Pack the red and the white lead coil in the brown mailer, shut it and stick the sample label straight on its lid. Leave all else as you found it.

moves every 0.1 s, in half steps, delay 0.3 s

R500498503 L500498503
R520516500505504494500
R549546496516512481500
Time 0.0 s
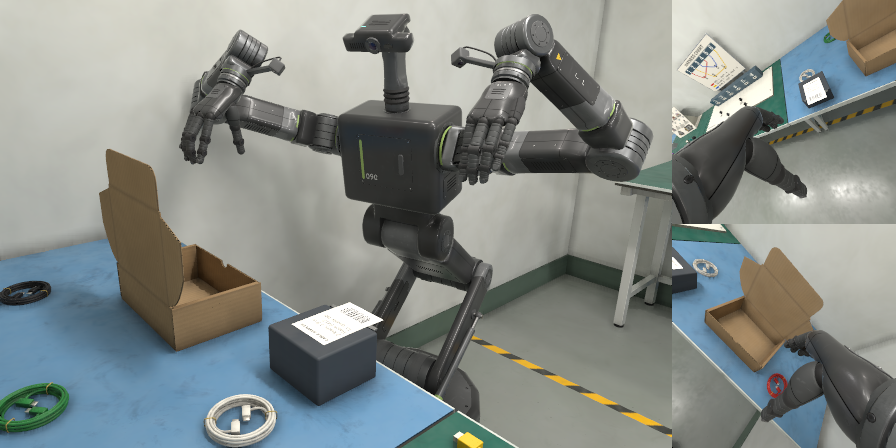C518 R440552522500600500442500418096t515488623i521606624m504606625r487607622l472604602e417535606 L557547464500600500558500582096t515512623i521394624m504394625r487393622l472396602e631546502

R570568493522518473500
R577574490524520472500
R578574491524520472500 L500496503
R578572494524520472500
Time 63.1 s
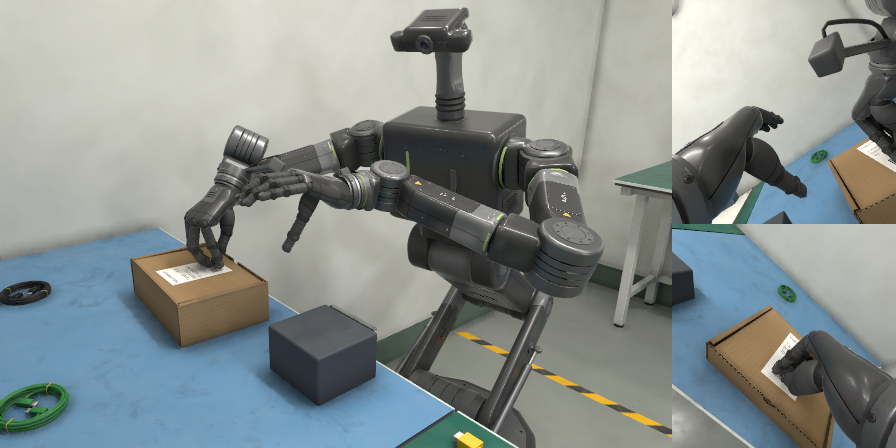C518 R444595481504600494437498422000t511547620i524549625m502555625r488550621l473553610e443580573 L471568455430562463553579531096t515512623i521394624m504394626r487393622l472396602e584576441

R505494506t499492502i500507502m499509503r499514504l497511502
R504470507501500499500t496462505i502533504m499533505r498533505l496535500
R491442514496500501500t498445502i501553500m499549502r497548500l500546494
R479426522493500504500t502455499i500540498m500539498r501535498l501531493
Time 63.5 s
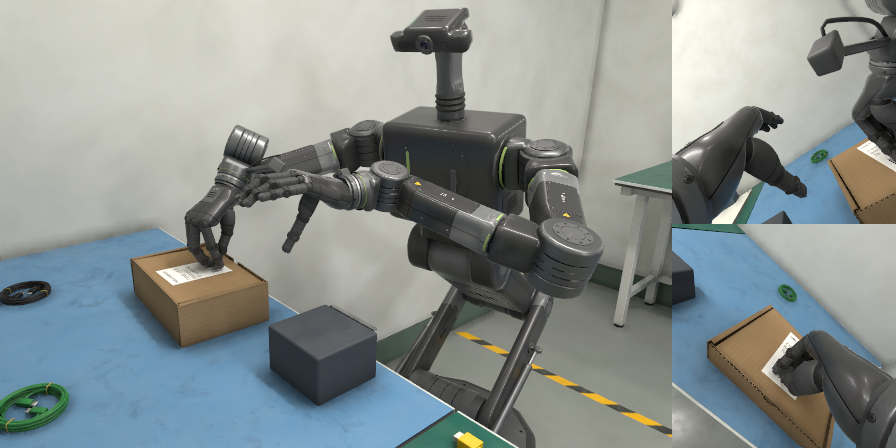C518 R445595481505600495437499422000t510547621i523549625m501556625r487554623l471556610e443580573 L471568455430562463553579531096t515512623i521394624m504394626r487393622l472396602e584577441

R470422527490500504500t504473496i497526495m503520496l502513495
R467422529488500505500t504489498m503507498r502510497l502507496
R465424529487500506500i498505499m502502499l501507496
R467430527488500505500t502499500i499501500
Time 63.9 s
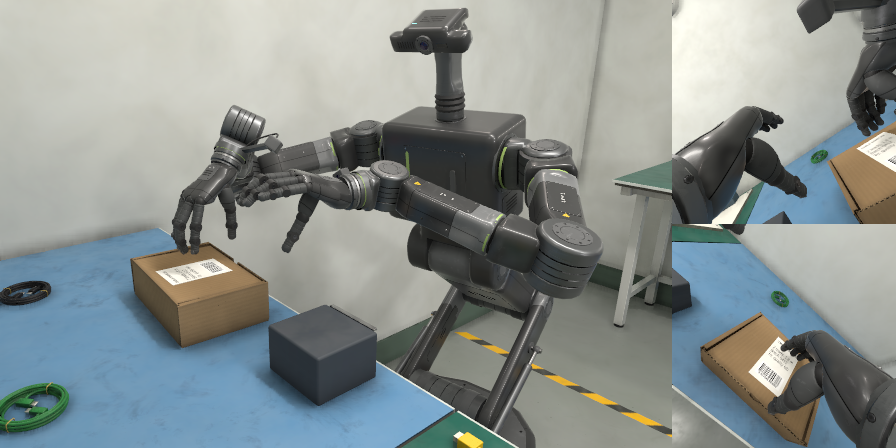C518 R440581485503600491437495422096t510491623i524601626m501605627r487600624l471597606e441575575 L471568455430562463553579531096t515512623i521394624m504394626r487393622l472396602e584576441

R481456517493500504500e493480517
R495482507
Rt501500500
Rm501500499
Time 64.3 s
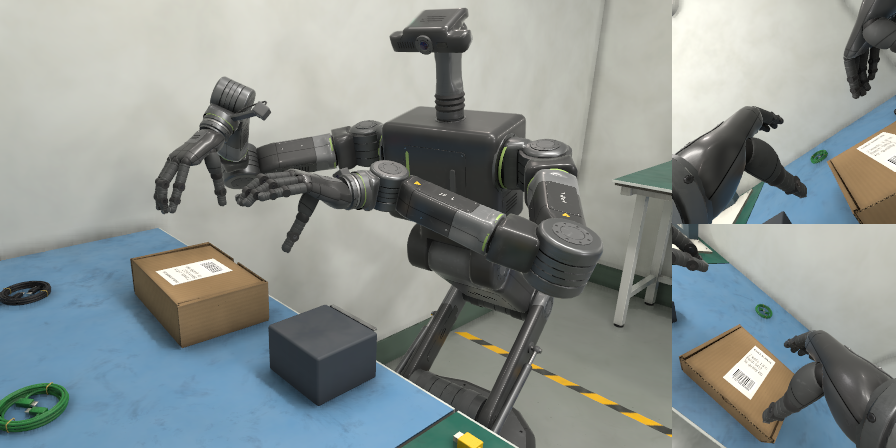C518 R434568490499599483438486423096t513487622i522606624m503607626r487607621l473601604e439570580 L471568455430562463553579531096t515512623i521394624m504394626r487393622l472396602e584576441

R503498500
Rt501500501i499500500
L504500502
hold
L504500499
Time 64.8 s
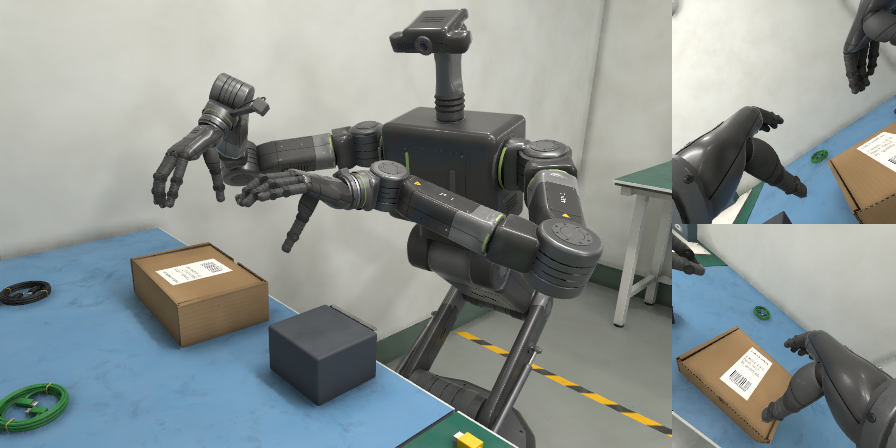C518 R434568490499598483438486423096t514487622i522606624m504607625r487607621l472601604e439569581 L471568455430562463553579531096t515512623i521394624m504394626r487393622l472396602e584577441

hold
R504498499
hold
R503498500
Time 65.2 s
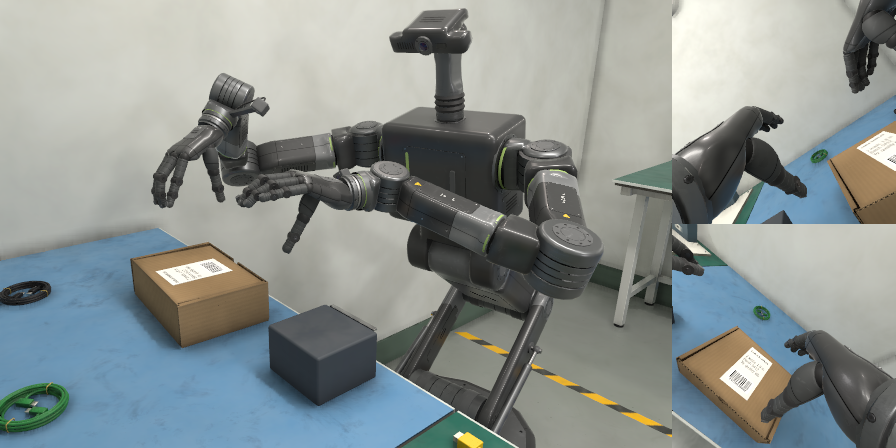C518 R434568490499598483438486423096t515487623i521606624m504607625r487607621l472602604e439569581 L471568455430562463553579531096t515512623i521394624m504394626r487393622l472396602e585577441

hold
hold
hold
hold
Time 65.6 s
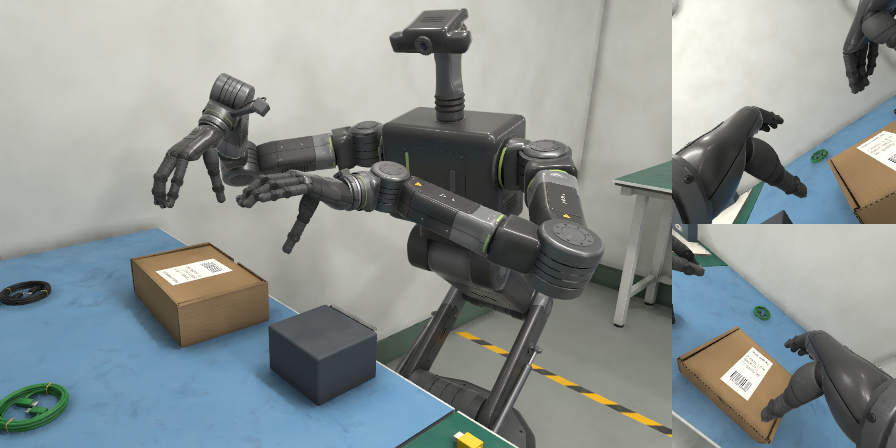C518 R434568490499599483438486423096t515488623i521606624m504607625r487607621l472602604e439569580 L471568455430562463553579531096t515512623i521394624m504394626r487393622l472396602e585577441

hold
hold
hold
hold
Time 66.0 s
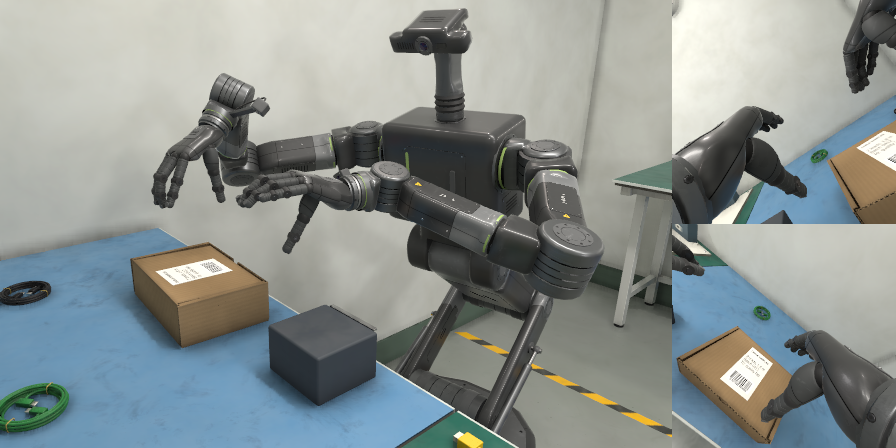C518 R434568490499598483438486423096t515488623i521606624m504607625r487607621l472602604e439569581 L471568455430562463554579531096t515512623i521394624m504394626r487393622l472396602e585577441

hold
hold
hold
hold
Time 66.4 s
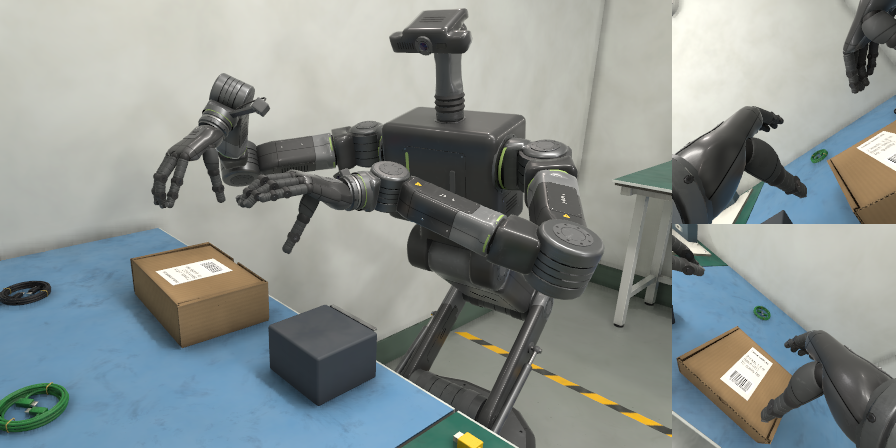C518 R434568490499598483438486423096t515488623i521606624m504607625r487607621l472602604e439569581 L471568455430562463554579531096t515512623i521394624m504394626r487393622l472396602e585577441

done
